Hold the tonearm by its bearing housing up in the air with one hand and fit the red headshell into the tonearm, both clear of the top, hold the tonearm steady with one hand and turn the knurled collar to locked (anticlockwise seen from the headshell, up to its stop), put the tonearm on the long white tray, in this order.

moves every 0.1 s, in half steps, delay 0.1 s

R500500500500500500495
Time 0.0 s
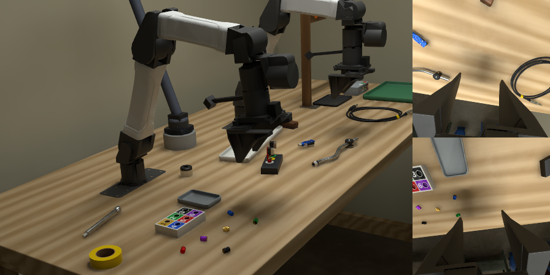C517 R516607560499600502554499584075 L595606684498600500554501584075

R508502521498496499500 L504504486498514499500
R521506556499490497492 L507512466493538497495
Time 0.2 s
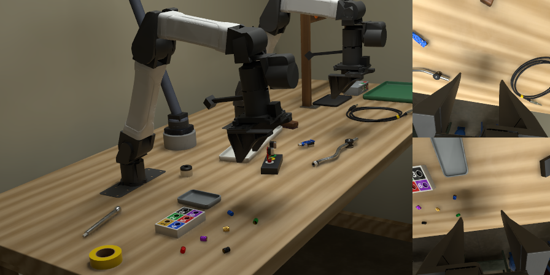C517 R516607560499600502554499584070 L595606683498600500556501583075

R530508584497486497500 L509520451491554496500
R536506595497484497495 L506524443490562498497
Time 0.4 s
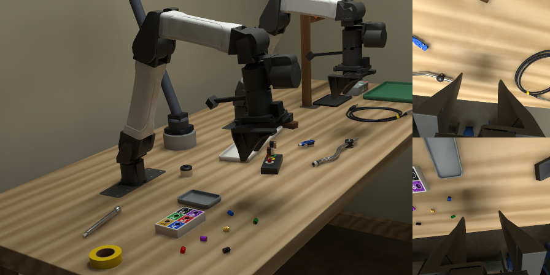C517 R518608565499600502551499586065 L595607681499600498565502576070

R536508595496484498500 L504526443492562499500
R534514595497484501496 L502524444492562499500
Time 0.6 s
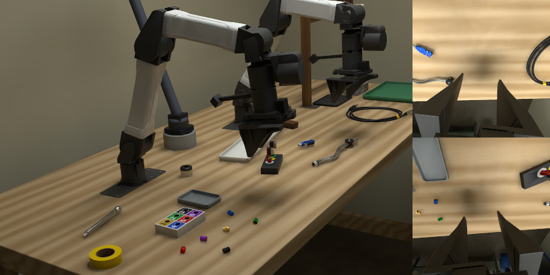C517 R522609574499600501546499589060 L595609676499600496579503561067

R536514595498486499500 L502522442490562498500
R540512595497486497495 L502522442490562498495
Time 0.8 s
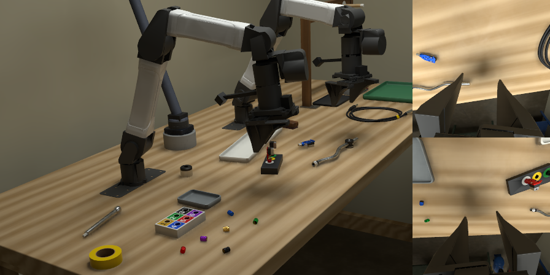C517 R525610583500600501541499591056 L595611672498600494589504544067

R541516593497484497500 L502522442492562499500
R538520594496484498495 L502524444492562499500
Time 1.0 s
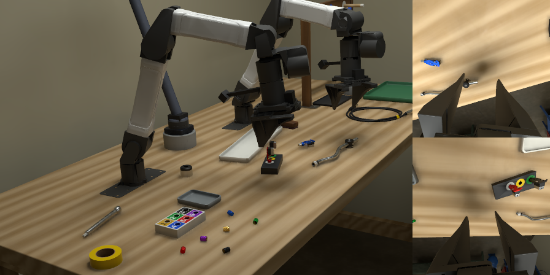C517 R529611594501600500534499594051 L595613666497600492598504521062

R536520594498484499500 L502524442490562498500
R534516595497484501500 L502524444490562498495
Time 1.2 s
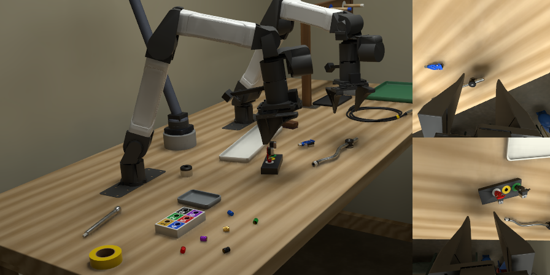C517 R532613603500600500529500596046 L595615662496599490600504501062

R528512574498488499500 L502522444492562499500
R516506542 L501522445492562499500
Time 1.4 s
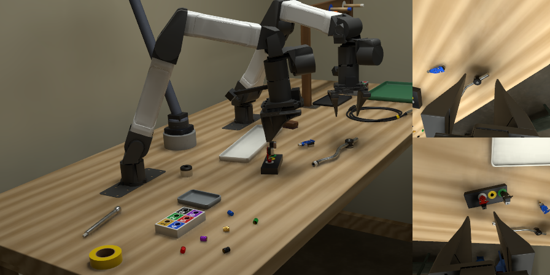C517 R534614609500600500525500597046 L595617658495599489599503486057

L500524447491562500500
L499524449491562500495
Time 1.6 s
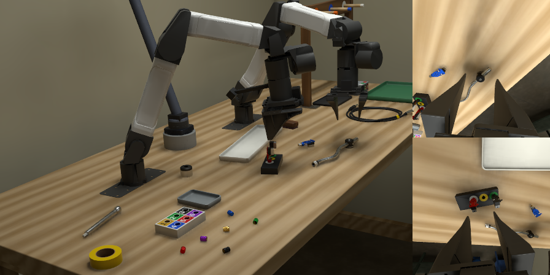C517 R535614612501600500524500597046 L595618654493599488594502467057

R506504501 L499526449492562499500
L497526448492562499500
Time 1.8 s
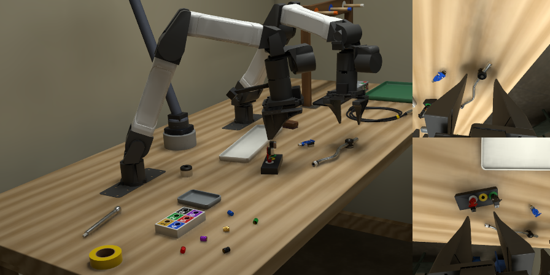C517 R535614612501600500523500597046 L595621649490599488583501444052

L497520459493548501500
L499512473496528500500
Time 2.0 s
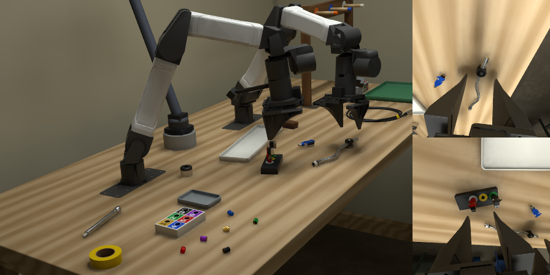C517 R535614612501600500523500597046 L595622646489599488574500433052

hold
L498506490499504502500
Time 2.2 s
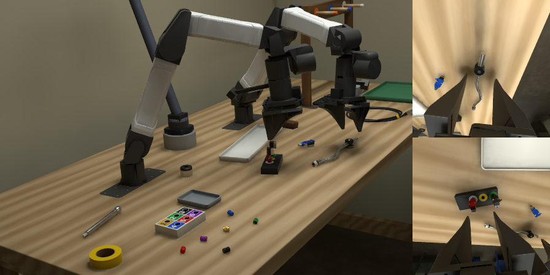C517 R535614612501600500523500597046 L595623645488599487569499428052

hold
R504502500497502501494 L497506492499502502494
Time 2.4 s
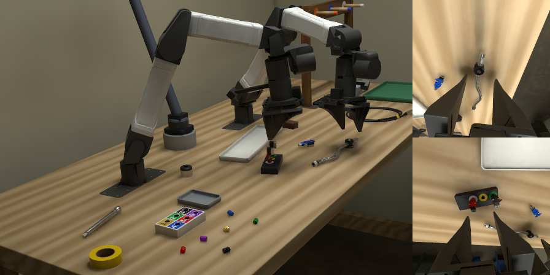C517 R535614612501600500523500597046 L595623645488598487570499428052

R504514491498502505500 L491518496500500504500
R500534476496504514494 L486538498499500508497
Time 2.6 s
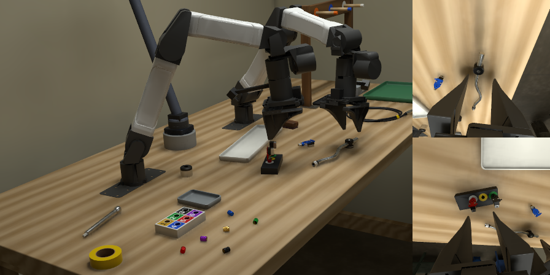C517 R535614612500600500524500597040 L595623644488598487570499428046

R496550474497504516500 L482552501498498510500
R495554473497504516500 L484554501
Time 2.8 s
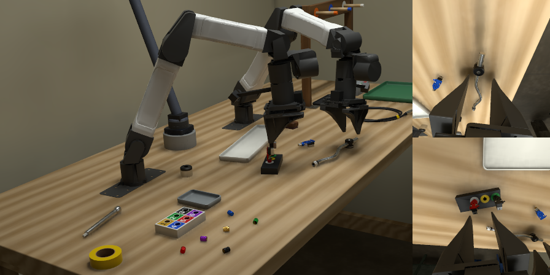C517 R535617610496600499525502597038 L594626644487598486570499428044

R495548482 L489542499
R494544489499500508500 L496536500
